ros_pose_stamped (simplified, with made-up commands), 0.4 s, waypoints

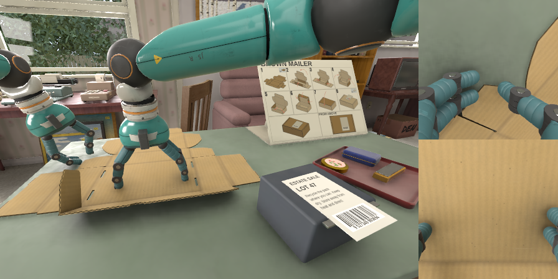R 549 11 18, 11 -1 -99, 1 -100 1, 124, tips 0 -71 146, 12 70 146, -12 69 147. L 708 203 21, 20 -27 -94, 56 -76 33, 20, tips 0 19 145, 12 -17 147, -12 -18 147. Base. Camera 192 -24 251, 89 -24 -39, -26 -97 0
right_pose: {position: {x: 0.5491, y: 0.0111, z: 0.0184}, orientation: {x: 0.998, y: 0.004, z: 0.057, w: 0.006}}
right_gripper: {position: 0.1239}
right_thumb: {thumb_x: 0.0000, thumb_y: -0.0712, thumb_z: 0.1455}
right_index: {index_x: 0.0115, index_y: 0.0704, index_z: 0.1464}
right_middle: {middle_x: -0.0115, middle_y: 0.0692, middle_z: 0.1468}
left_pose: {position: {x: 0.7083, y: 0.2030, z: 0.0213}, orientation: {x: 0.936, y: 0.309, z: 0.054, w: 0.160}}
left_gripper: {position: 0.0196}
left_thumb: {thumb_x: 0.0000, thumb_y: 0.0191, thumb_z: 0.1452}
left_index: {index_x: 0.0115, index_y: -0.0174, index_z: 0.1467}
left_middle: {middle_x: -0.0115, middle_y: -0.0179, middle_z: 0.1465}
base: {forward: 0.0000, left: 0.0000, turn_left: 0.000}

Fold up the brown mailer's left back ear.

right_pose: {position: {x: 0.5462, y: 0.0088, z: 0.0038}, orientation: {x: 0.999, y: 0.001, z: 0.054, w: 0.003}}
right_gripper: {position: 0.1243}
right_thumb: {thumb_x: 0.0000, thumb_y: -0.0717, thumb_z: 0.1455}
right_index: {index_x: 0.0115, index_y: 0.0699, index_z: 0.1464}
right_middle: {middle_x: -0.0115, middle_y: 0.0687, middle_z: 0.1477}
left_pose: {position: {x: 0.7079, y: 0.1902, z: 0.0268}, orientation: {x: 0.929, y: 0.307, z: 0.067, w: 0.198}}
left_gripper: {position: 0.0203}
left_thumb: {thumb_x: 0.0000, thumb_y: 0.0190, thumb_z: 0.1447}
left_index: {index_x: 0.0115, index_y: -0.0184, index_z: 0.1468}
left_middle: {middle_x: -0.0115, middle_y: -0.0188, middle_z: 0.1462}
